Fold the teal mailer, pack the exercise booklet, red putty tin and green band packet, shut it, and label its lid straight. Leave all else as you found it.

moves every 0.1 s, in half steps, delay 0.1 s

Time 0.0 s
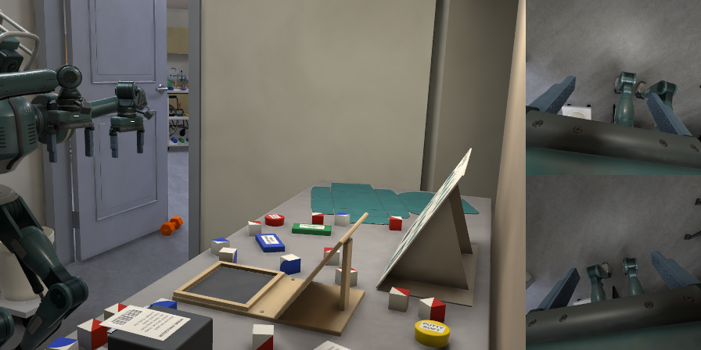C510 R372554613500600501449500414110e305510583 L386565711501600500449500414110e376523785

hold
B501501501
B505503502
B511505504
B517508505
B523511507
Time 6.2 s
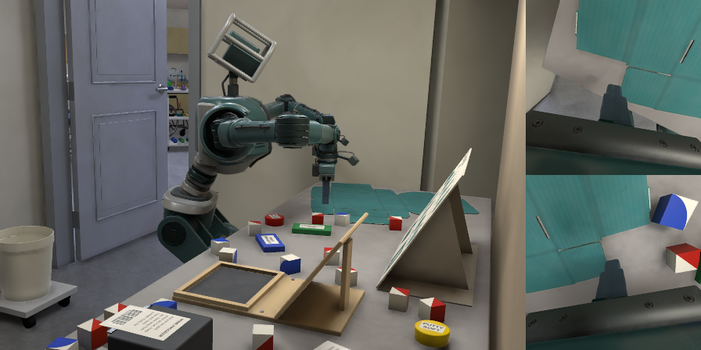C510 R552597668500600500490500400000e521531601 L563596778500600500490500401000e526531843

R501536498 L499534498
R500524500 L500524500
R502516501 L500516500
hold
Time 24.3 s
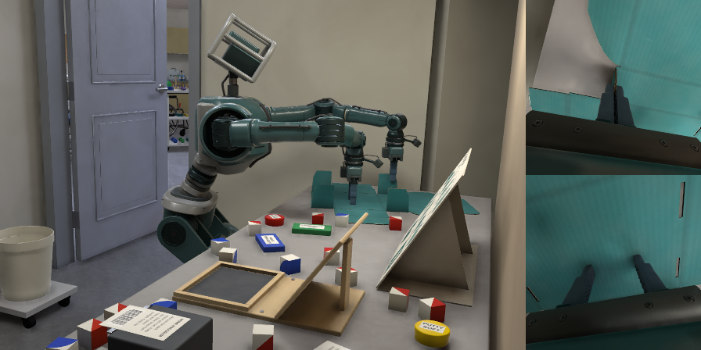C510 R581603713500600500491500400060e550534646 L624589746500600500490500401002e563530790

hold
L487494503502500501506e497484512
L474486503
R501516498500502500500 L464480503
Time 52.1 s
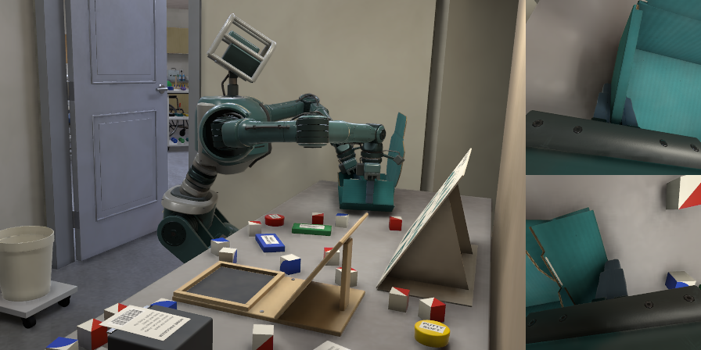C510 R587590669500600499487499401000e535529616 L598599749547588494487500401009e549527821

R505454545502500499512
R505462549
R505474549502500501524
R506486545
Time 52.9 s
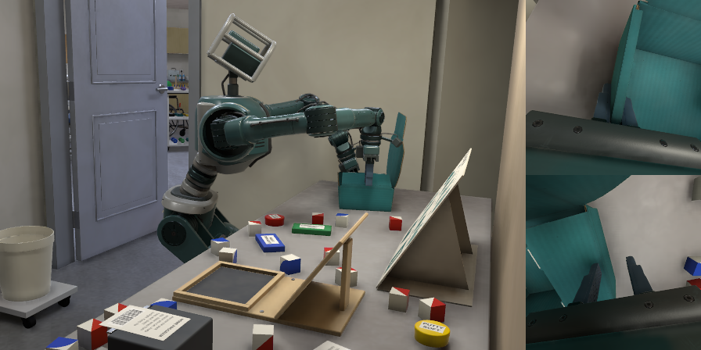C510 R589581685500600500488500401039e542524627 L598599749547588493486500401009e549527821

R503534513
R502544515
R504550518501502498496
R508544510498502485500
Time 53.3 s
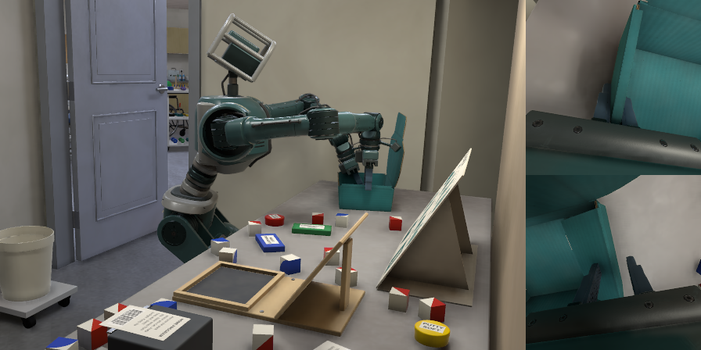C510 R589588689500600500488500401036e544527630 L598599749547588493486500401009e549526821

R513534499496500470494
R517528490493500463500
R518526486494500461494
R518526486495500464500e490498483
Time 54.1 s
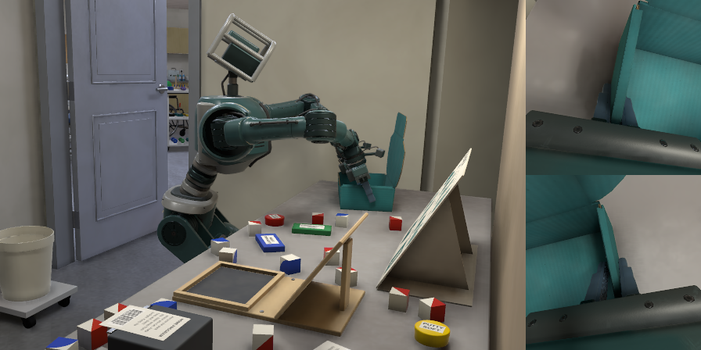C510 R594596687547588495488501401011e541528624 L598599749547588494488500401009e550527820

hold
R505516495
hold
hold
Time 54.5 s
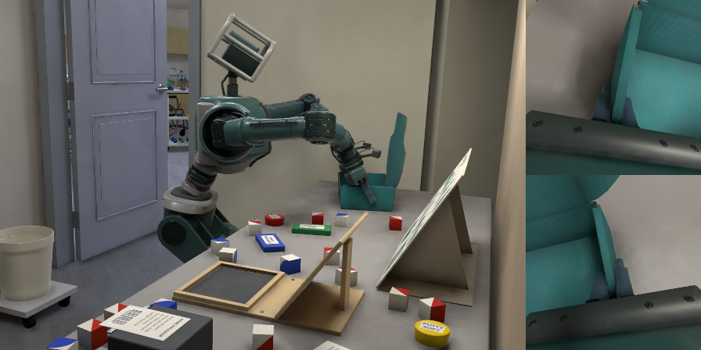C510 R594596687549587494488500401008e541528624 L598599749547588494488500401009e550527821

hold
hold
R506524493500502500507
R506534493
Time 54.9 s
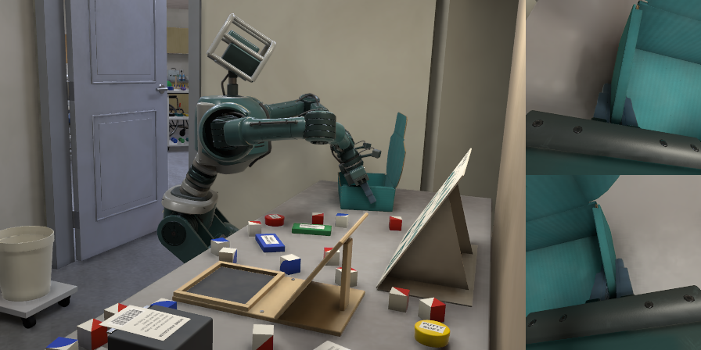C510 R594596687549587494488500401009e541528624 L598599749547588494488500401009e550527820

R506542493
R503542495
R503540495
R503544495
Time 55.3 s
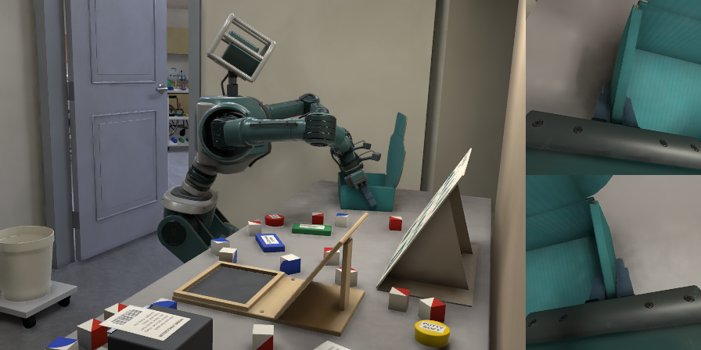C510 R595599687550586494488500401009e541530624 L598599749547588494488500401009e550527820

hold
R503540495500500500507
hold
hold
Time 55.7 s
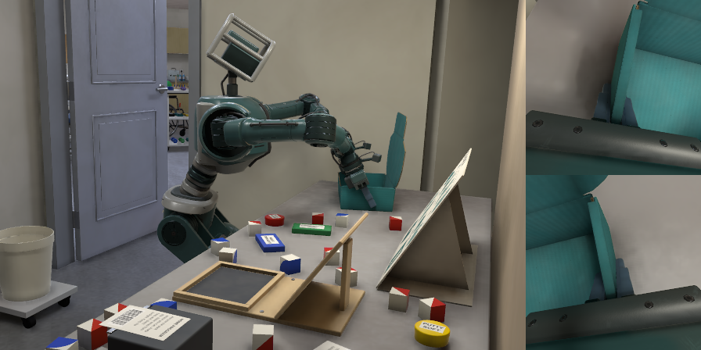C510 R595600687549587494488500401010e541530624 L598599749547588494488500401009e550527820

hold
hold
R505516497499500498516 L504502501500502494517
R504490499 L502486499
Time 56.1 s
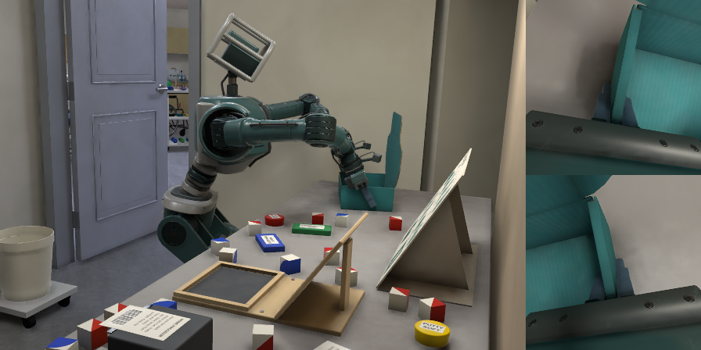C510 R594600687548588495488500401018e541530624 L598599749547588494488500401009e550527820

R504448499 L502450499
R503406497 L502412499499504496540
R494388490 L495400505502504515540e482448506
R489392480 L483404508507504535540e489448493
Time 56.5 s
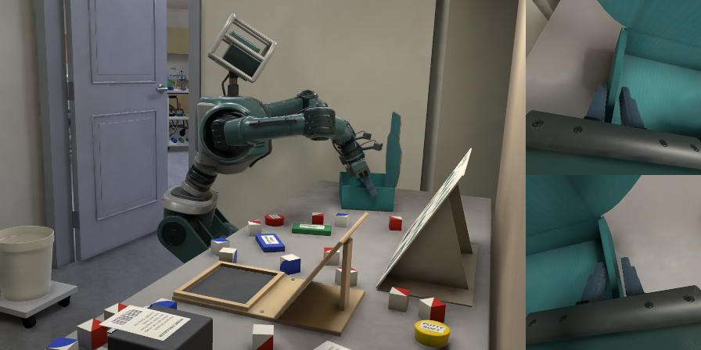C510 R595584687549587494488500401025e538523622 L598584749545589494486500401029e547520822

R475418454 L459416514507508550540e490454491
R460446427500502500540 L436432522508508556540
R448472409501506502540e427490424 L433456525507508550533
R445488404502510507540 L445478520508506539500
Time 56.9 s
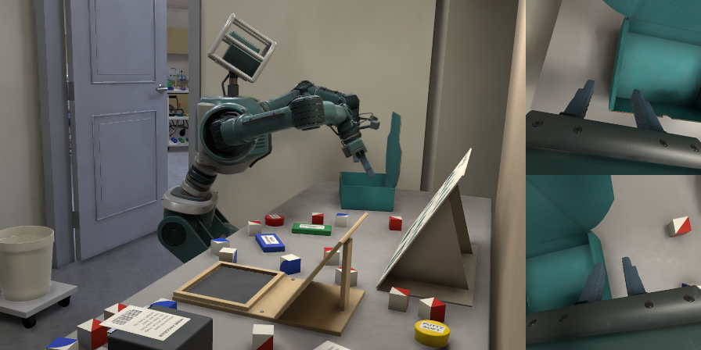C510 R587571673549587494486501401037e527517610 L587569753511599498480500402065e545513821

R443496404507518512540 L470494513504504524500
R440498401508526517540 L488500505
R440498401510530517540
R440498401509530519540
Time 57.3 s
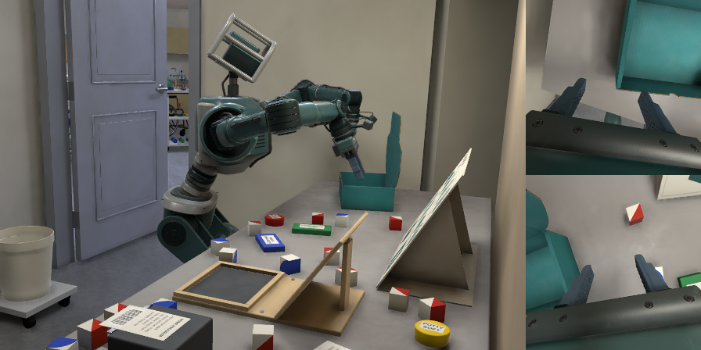C510 R574570653539592492470504405073e510521596 L583568755500600500478500402080e545513821

R440496401509532519537
R439496403509532519500
R439496403509530519500
R439496403509530519500
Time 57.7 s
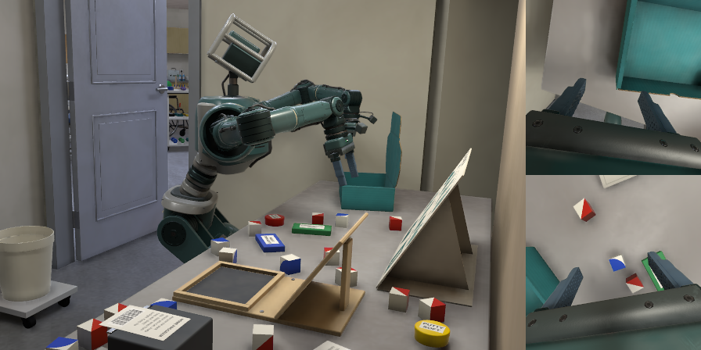C510 R562569633525597492450506414109e492527589 L583569755500600500478500402080e545513821

R440496401510530517500
R439496403510530517500
R439494403509530519500
R441494403509530519500
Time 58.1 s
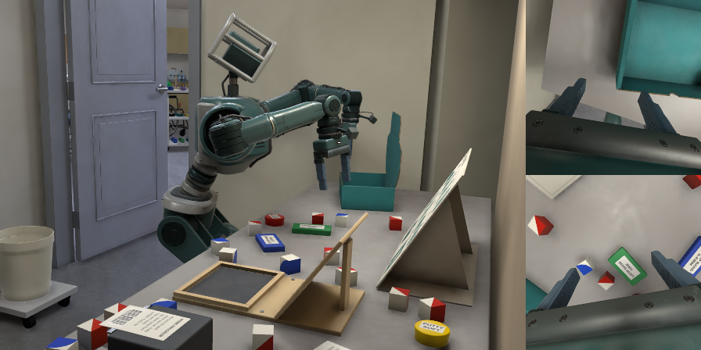C510 R549568612511599496432504427110e477534586 L583569755500600500479500402080e545513821

R441494403508528517500
R444496408507524514500
R454496425504514509500
R469498446501506504500
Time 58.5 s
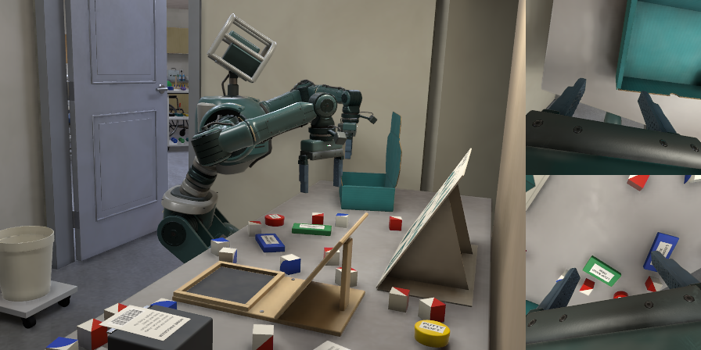C510 R537567594501600500421501439110e467539586 L583569755500600500479500402080e545513821

R486498474
R496498491
hold
hold
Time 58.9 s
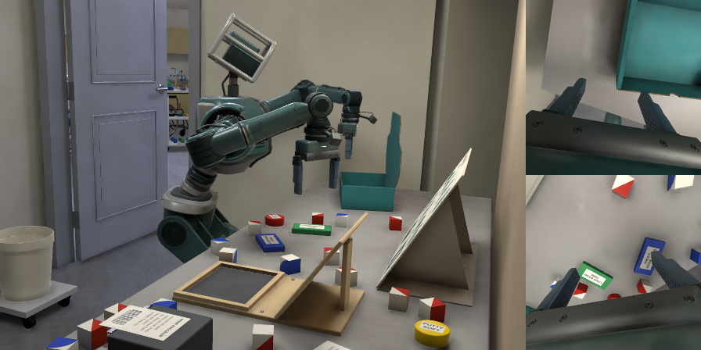C510 R535566590500600500420500440110e466539586 L583569755500600500479500402080e545513821

hold
B499499500
B498496501
B497493501
B496491502
R500502500 B495489503
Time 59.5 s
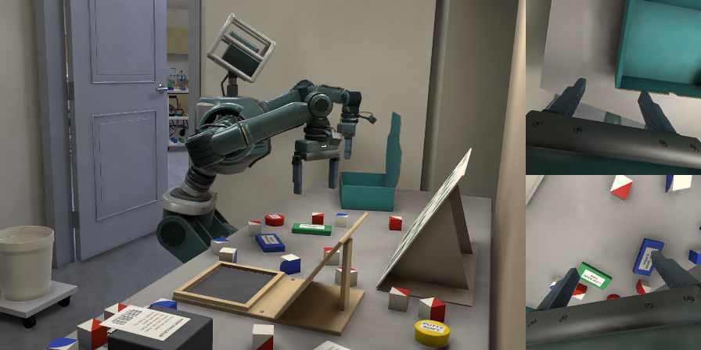C510 R534566589500600500420500440110e465539584 L582569753500600500479500402080e544513819

B493486503
B492483503
B491480504
B490478505
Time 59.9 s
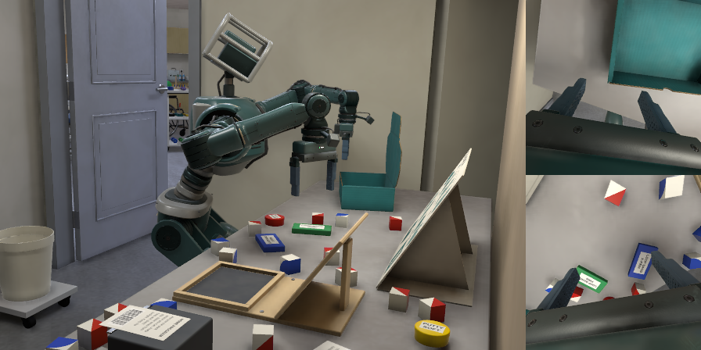C510 R532566584500600500421500439110e463539577 L578569749500600500480500402080e539513813

B489476506
B488474506
B488472506
B487470506
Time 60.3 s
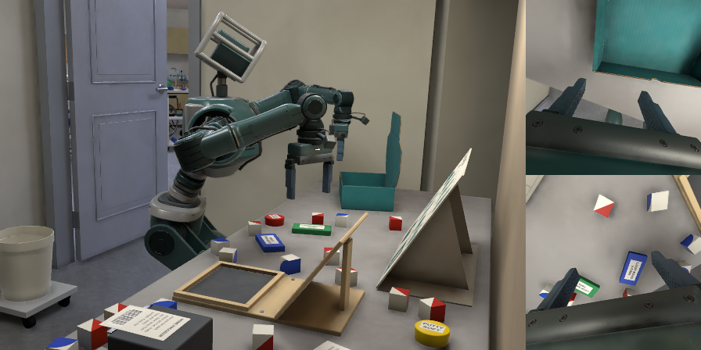C510 R529566575500600500422500437110e459539567 L572569741500600500481500402080e531513804

B486469507
B484467507
B484465508
B483463508
